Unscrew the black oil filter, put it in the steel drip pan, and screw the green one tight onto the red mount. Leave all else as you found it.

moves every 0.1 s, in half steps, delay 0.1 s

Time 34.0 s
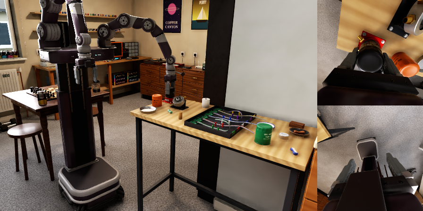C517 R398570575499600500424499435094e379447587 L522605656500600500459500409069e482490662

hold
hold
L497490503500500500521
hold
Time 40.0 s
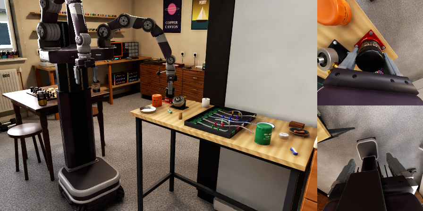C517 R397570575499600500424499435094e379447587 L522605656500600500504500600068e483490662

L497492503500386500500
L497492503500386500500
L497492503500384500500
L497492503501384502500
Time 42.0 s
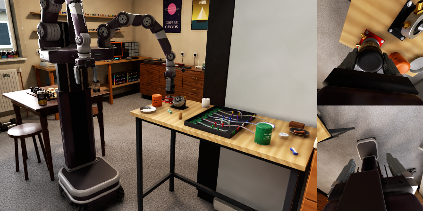C517 R397570576499600500424499435094e379447587 L522599657500600500464500407068e481485662

L487430480500514500500
L477448462501536502500
L467468444501560502500
L461484434498582501500
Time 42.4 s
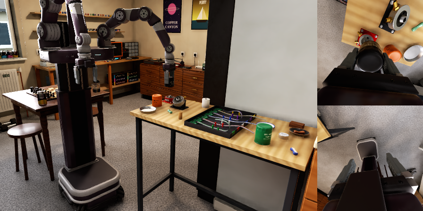C517 R397570576499600500424499435094e379447587 L519585651500600500447501415068e477473660

L457492431498596501500
L457498429498602501500
L459498429498604501500
L457500431500604500500
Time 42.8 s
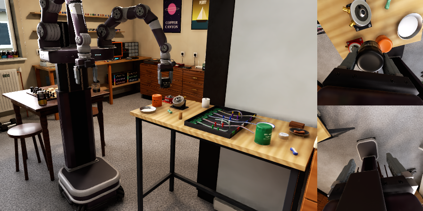C517 R397570575499600500424499435094e379447587 L511584636500600500405500469068e473470651

L457500431500604500500
L457498429498604501500
L459498429498604501500
L459498430498602501500
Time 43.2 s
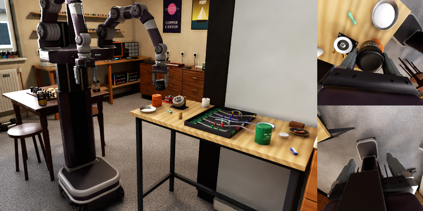C517 R397570575499600500424499435094e379447587 L503584621500600500410500544068e468470641

L459498430498602501500
L460498432498598501500
L464500437500592500500
L471498452500572500500
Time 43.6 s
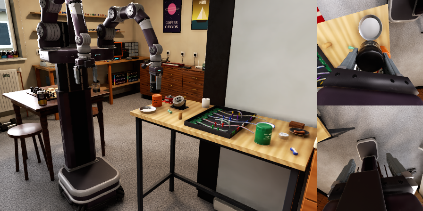C517 R397570575499600500424499435094e379447587 L496585606500600500463500593068e463471632

L480498469498546501500
L490498487498522501500
hold
L498496501
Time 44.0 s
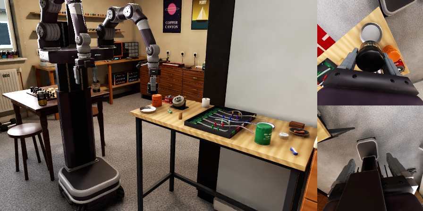C517 R397570575499600500424500435094e379447587 L493585600500600500492500600068e460472628

hold
L496498500
L489506500
L483518501
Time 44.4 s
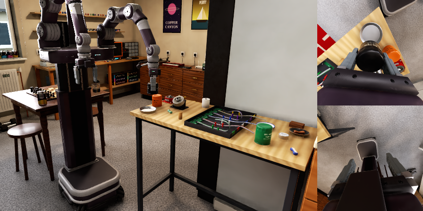C517 R397570575499600500424499435094e379447587 L492585600500600500491500600068e460472628

L471536499
L464554498
L469566498
L478572501
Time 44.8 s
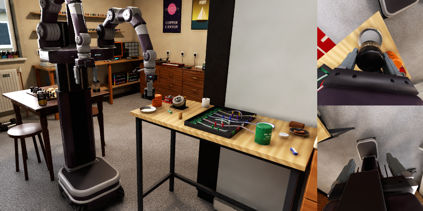C517 R397570575499600500424499435094e379447587 L487595599500600500491500600068e460477625

Re500502500 L489570500e512558482
L496564502
L498550501
L498534501
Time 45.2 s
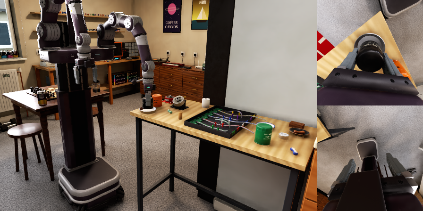C517 R397570575499600500424499435094e378447587 L485610599499600500491500600068e461489621

L498518501
L499510503499500498515
hold
hold
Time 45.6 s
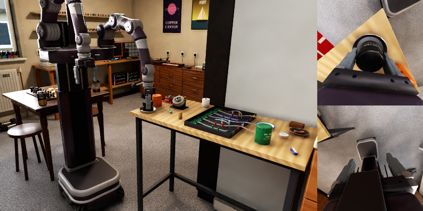C517 R397570575499600500424500435094e378447587 L485614599500600500491500600083e462494621

hold
L498498501
hold
hold
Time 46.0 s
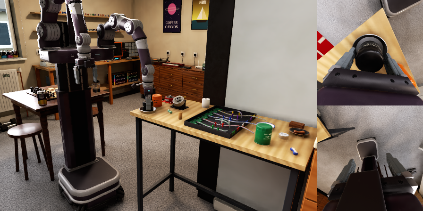C517 R397570575499600500424499435094e378447587 L485614599500600500491500600083e462495621

L498486501
L498472501
L498452501
L499438503500498500505
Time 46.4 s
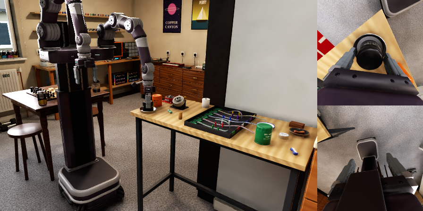C517 R397570575499600500424499435094e378447587 L485611599500600500491500600083e462492621

L505430511503490501500
L510430524503480503506
L523446544504458505500
L536462563507436506500
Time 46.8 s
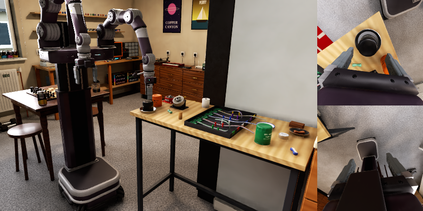C517 R397570575499600501424500435094e378447587 L487597602499600501481499598094e461480624

L544480577511418506500
L549488584513406505500
L549494588516400502500
L549494588518398501500
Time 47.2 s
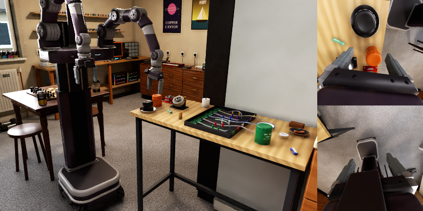C517 R397570575499600500424500435094e378447587 L496593619493600505427491568094e468476634

L548494586519398498500
L549494588519400498500
L550494587520400496500
L550496587524400494500
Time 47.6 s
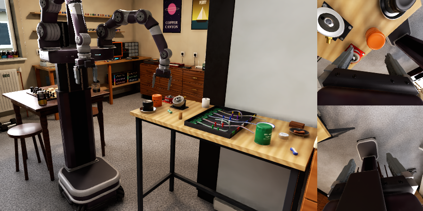C517 R397570576499600500424500435094e378447587 L506592637487599511401487500094e475478645

L549496584525404493500
L542496578523412492500
L532496560519434494500
L519496540514456496500
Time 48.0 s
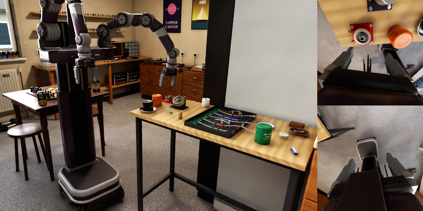C517 R397570576499600500424499435094e378447587 L516591654481597515423495437094e481483655

L509496520507478497500
hold
hold
hold
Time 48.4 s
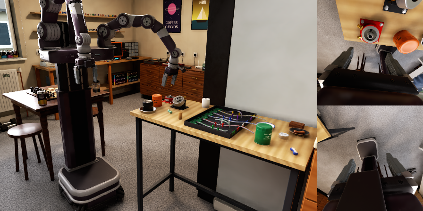C517 R397570576499600500424499435094e378447587 L518591658480597517432499426094e482485658

L498498501
B506496500
B516489499
B527482499
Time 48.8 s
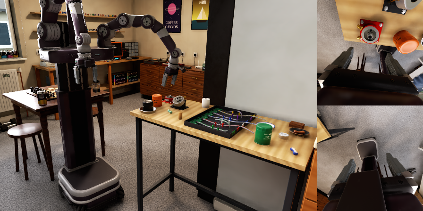C517 R397570575499600500424499435094e379447586 L518591658481597517432499427094e482485657

L497498488502500499500 B536475498
B545469498
B550466498
B552464498
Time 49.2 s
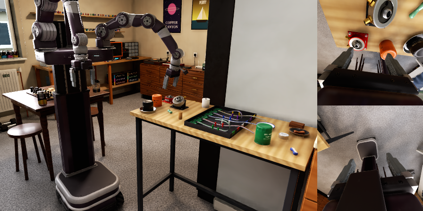C517 R399570554499600500424500435094e380447568 L520591636481597517432500427094e484485639

B552464497
B550466497
B545470498
B537475498
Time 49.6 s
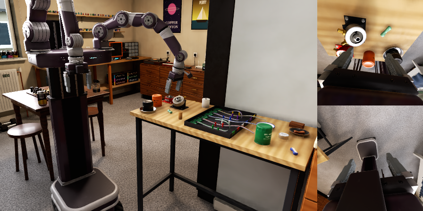C517 R401570527499600501423500436094e382447542 L523591608481597518431500427094e487485612

B527481498
B516489499
hold
B504499501
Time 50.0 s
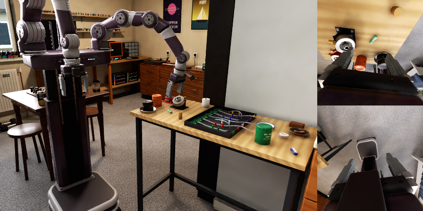C517 R402570515499600501423500436094e383447528 L524591595481596518431500428094e488485597

B509499501
B516499502
B522498502
B528497503
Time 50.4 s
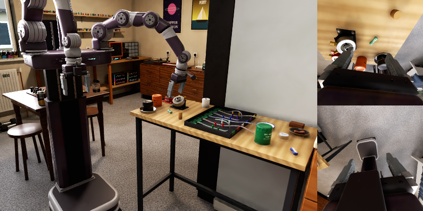C517 R405570513499600500423499436094e386447524 L527591594481597517431499427094e490485594

B534496504
B539496504
B543496505
B548495505
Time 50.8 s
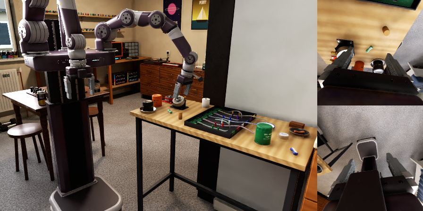C517 R414570500499600500424499435094e394447513 L535591582481597517432500427094e498485583

B552494506
B556494506
B558494506
B561494506
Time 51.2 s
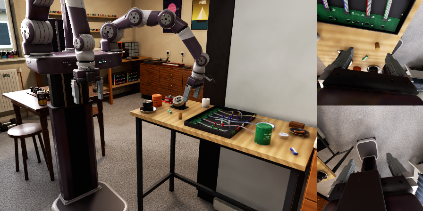C517 R429570482499600500425499434094e408447495 L548591566481597517433500426094e510485567

B564493507
B566493507
B567493507
B567494507
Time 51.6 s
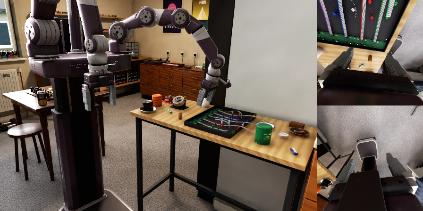C517 R446570460499600500426499432094e425447474 L564591547480597517435500424094e526485548

B568493507
B567493507
B566493507
B564494507
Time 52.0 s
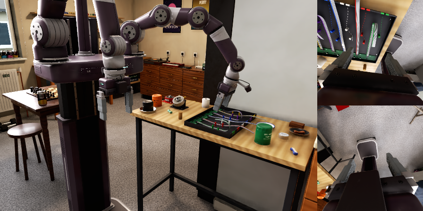C517 R465570438499600500428499431094e443447451 L581591527480597516436500423094e543485528

B562494507
B560494507
B556494506
B553494505
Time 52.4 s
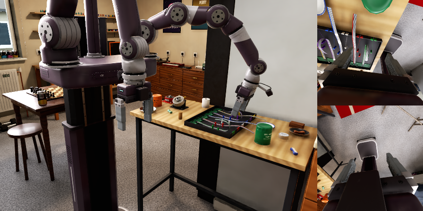C517 R481570421499600500429499430094e461447431 L595591512479597516438500422094e559485509

B549495505
B544495505
B539496504
B535496503
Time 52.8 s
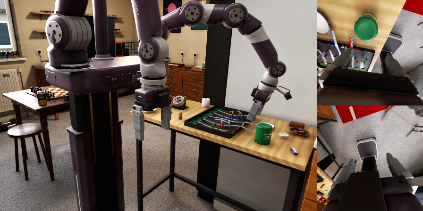C517 R496570403499600500430500428094e475447415 L609591497479597516439500421094e572485495

B529497503
B524498503
B517499502
B511498501
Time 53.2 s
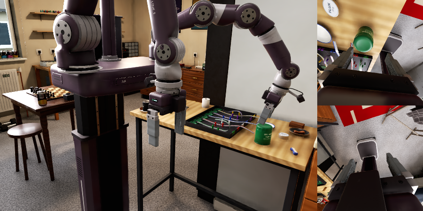C517 R506570395499600500431499428094e484447405 L618592489479597515440499420094e580485486

B505499501
hold
hold
hold
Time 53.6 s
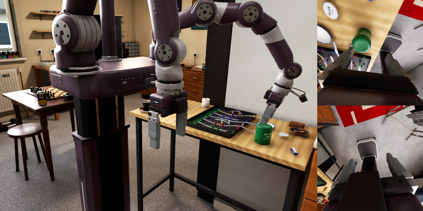C517 R506570393499600500431500428094e486447403 L618590488479597515440500420094e582485484

hold
hold
hold
hold
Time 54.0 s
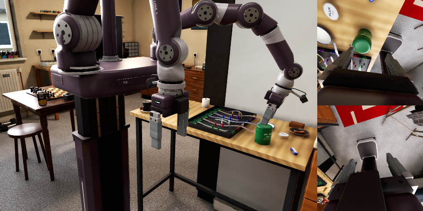C517 R506570393499600500431499428094e486447403 L618591488479597515440500420094e582485484

hold
hold
hold
L499498507
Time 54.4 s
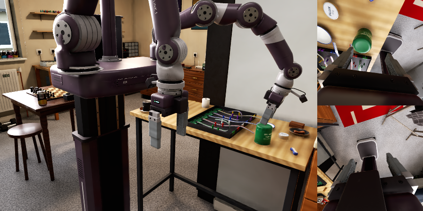C517 R506570394499600500431499428094e486447403 L618591488479597515440500420094e582485484

L497498519500498500500
L498498536500496500500
L500498546500494500500
L500498541
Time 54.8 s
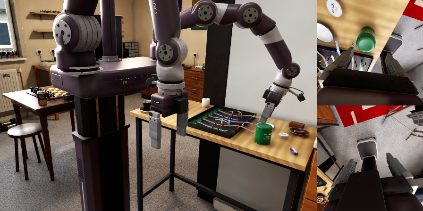C517 R506570393499600500431499428094e486447403 L618591493479597515442499419094e582485487

L498498527502498499500
L498496512
hold
hold
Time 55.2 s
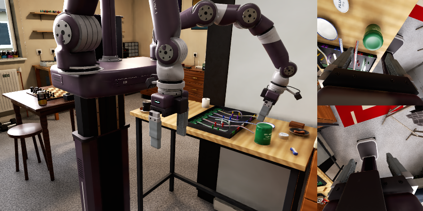C517 R506570394499600500431499428094e486447403 L618591498478596515443500418094e583485490

hold
L499506498499498498500
L500518496499496498500
L502534490500496500500
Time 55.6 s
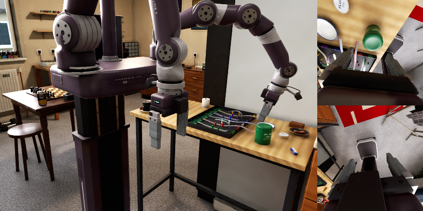C517 R506570394499600500431499428094e486447403 L619592498479597515444500417094e583486490

L503546488500496500500
L501556491
L499558498499498498500
L498554501
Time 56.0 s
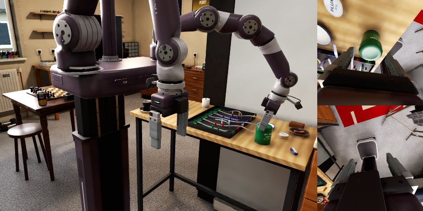C517 R506570393499600500431499428094e486447403 L620601496478596514446500416094e584495489

L496546502
L496532500
L497518499
hold
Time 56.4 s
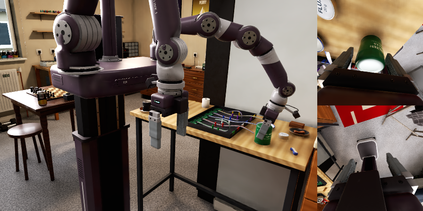C517 R506570394499600500431499428094e486447403 L619611496478597514446500416094e585505489

L498500501
L498498501
L498498501500500500460
L497498499500500500460
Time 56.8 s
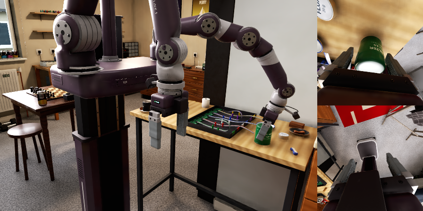C517 R506570394499600500431499428094e486447403 L620613496478597514446500416094e585506489

L497498499500500500460
L497498499500500500490
L498498501500500500490
L496498502500500500490
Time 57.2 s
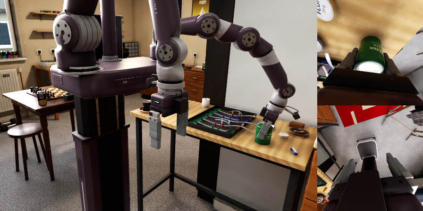C517 R506570394499600500431499428094e486447403 L620613496478597514446500416070e585506489

hold
hold
hold
hold
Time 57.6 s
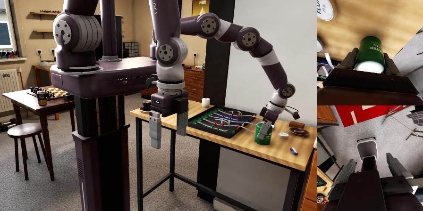C517 R506570394499600500431499428094e486447403 L620613496478597514446500416070e585506489

hold
L497486499
L497474499
L500452500
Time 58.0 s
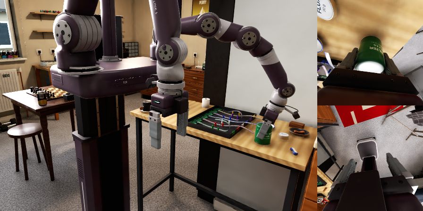C517 R506570394499600500431499428094e486447403 L620611496478597514446500416070e585506489

L496436500
L496424502
L496422502500498500500
L493420509502490499500
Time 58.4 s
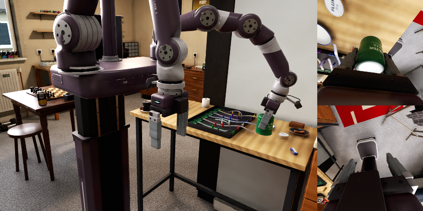C517 R506570394499600500431499428094e486447403 L620599496479597514446500416070e584494489

L487424521502482499500
L479436542502474499500
L471452565502468499500
L461472586501468497500
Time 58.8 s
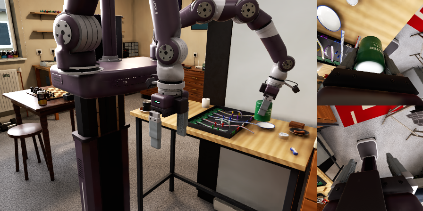C517 R506570393499600500431499428094e486447403 L617586501479597512456502410070e581480493

L454486600499470498500
L448494607500470500500
L448496607500470500500
L451496608500472500500
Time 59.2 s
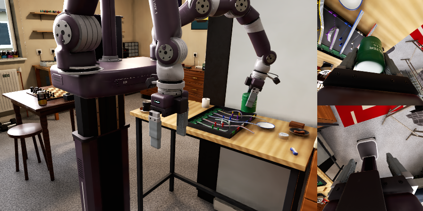C517 R506570394499600500431499428094e486447403 L607583524477597506481501402070e577474507

L449498609499472503500
L450498611499472503500
L450498611501472502500
L452498606501472502500
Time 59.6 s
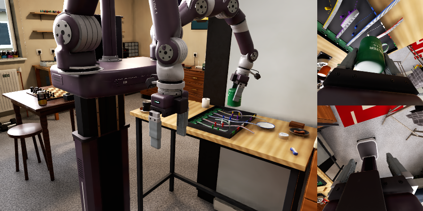C517 R506570394499600500431500428094e486447403 L596583547476597499501500400070e571474524

L455498598501474502500
L465498576501480502500
L476498550501488502500
L486496523
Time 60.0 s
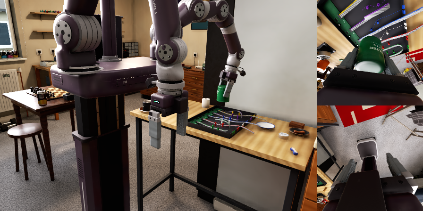C517 R506570394499600500431499428094e486447403 L588583565475597495518499402070e565477537

hold
hold
hold
B499500501
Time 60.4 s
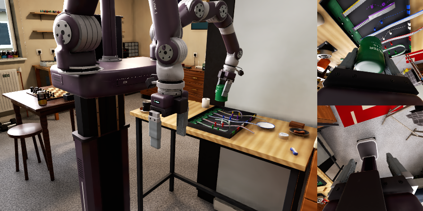C517 R506570394499600500431499428094e486447403 L587583566475597495519500402070e564478539

L498498501 B494504507
B484510520
B472517534
B461523547
